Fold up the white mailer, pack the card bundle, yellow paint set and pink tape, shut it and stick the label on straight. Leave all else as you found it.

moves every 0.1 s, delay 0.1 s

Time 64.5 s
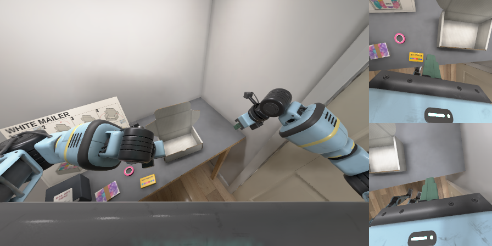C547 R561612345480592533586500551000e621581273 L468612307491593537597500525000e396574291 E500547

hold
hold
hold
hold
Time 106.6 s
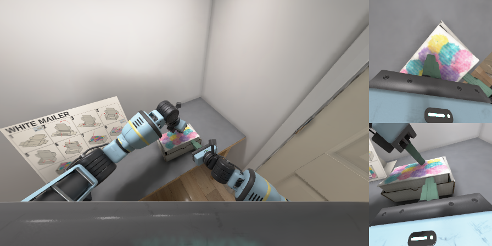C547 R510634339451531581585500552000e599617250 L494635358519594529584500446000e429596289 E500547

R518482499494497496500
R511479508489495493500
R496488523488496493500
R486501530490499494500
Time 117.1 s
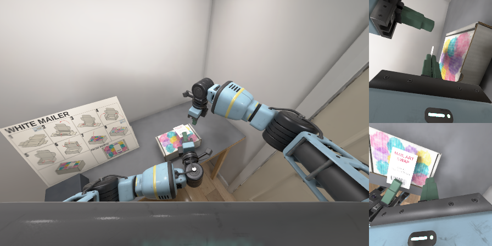C547 R513623360491599505550500587000e574568304 L500623345483510598505599491000e435612273 E500547

R465509495500499500500 L500523501
R458512494 L500524501500499500500
R461514495e465501499 L499521500
R473524496e472505497 L500512500
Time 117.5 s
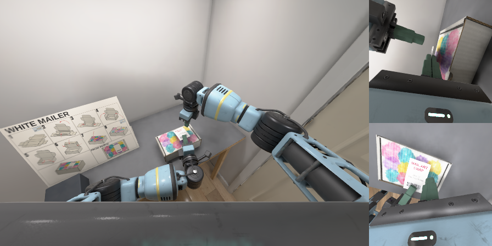C547 R501626359491599505549500587000e563569304 L500631345481510598505599491000e437613271 E500547

R485533498
R494530499
R498518500 L500499500500500500514
R500508500 L500496500
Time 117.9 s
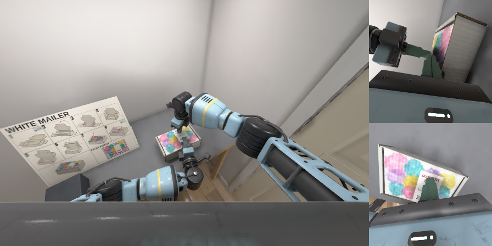C547 R493637358491599505549500587000e553573302 L500634345481510598505599491000e438614271 E500547

L500495500
hold
L501499499
L506499490
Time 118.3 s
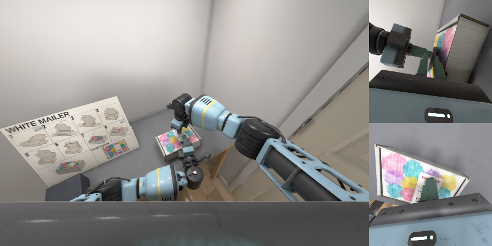C547 R492639358491599505549500587000e553574302 L500633346481510598505599491014e437614271 E500547

R500503499 L508498479500500500526
R501498498 L491494470
R502494496 L470487466e463504490
R506492488 L460480469e455500492
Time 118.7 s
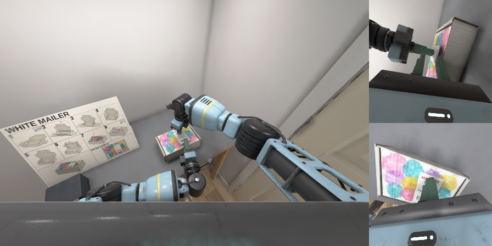C547 R493639357491599505549500587000e553574302 L500631337481510598505599491034e435616268 E500547

R510496481 L458475474e455496492
R510507485 L459474477e456494492
R505513493 L462475479e461495487
R501510498 L475485487e477498488
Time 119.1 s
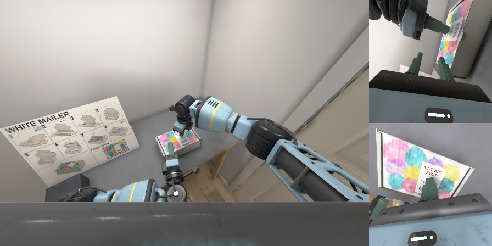C547 R496637352491599505549500587000e562576302 L485623326482510598505599490040e416615264 E500547

R500504499 L491494496
R501499498
R503494495
R507492488
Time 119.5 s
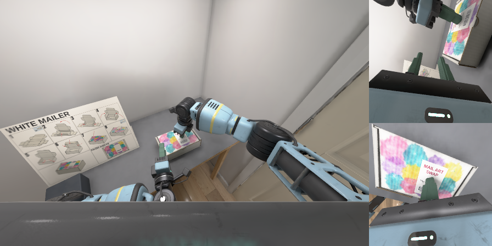C547 R496639351491599505549500587000e563576302 L477618321481510598505599490040e410614261 E500547

R509496482
R508506486 L500500500
R504513494
R501510498
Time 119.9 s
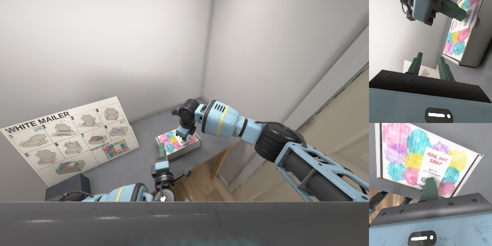C547 R500638345490599505549500587000e570578301 L477618321481510598505599491040e410614261 E500547

R500502500
R501485500
R502466502500500500540e506482507
R505459509501502501500
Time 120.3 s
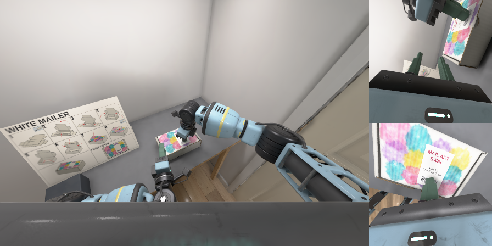C547 R500638344491599505549500587000e571578301 L477618321481510598505599491040e410614261 E500547

R508464513502504502500
R511465517502505504500
R514464521502505504500
R514465521503505504500
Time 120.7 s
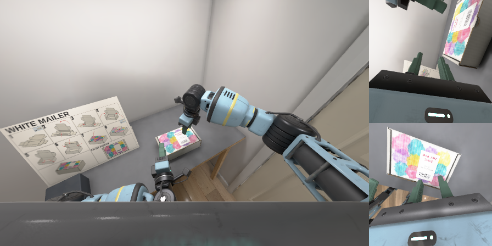C547 R503621350488599508553500585040e575570303 L477618321481510598505599491040e410614261 E500547

R512469518502505504500
R507482511501503502500
R502495504
hold
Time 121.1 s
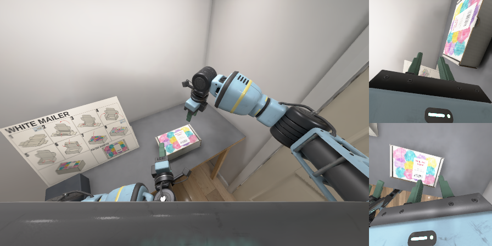C547 R508608358483598512559500581040e578564304 L477618321481510598505599491040e410614261 E500547

hold
hold
R500500500
hold
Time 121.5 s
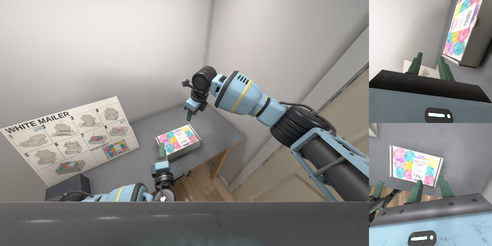C547 R508608358484598512559500581040e578564304 L477618321481510598505599491040e410614261 E500547

hold
hold
hold
hold
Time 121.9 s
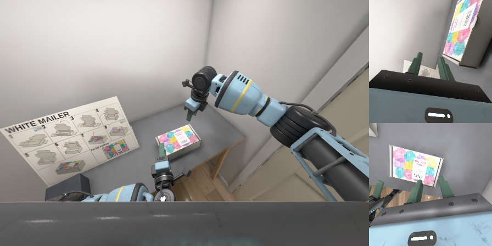C547 R508608358484598512559500581040e578564304 L477618321481510598505599491040e410614261 E500547

done
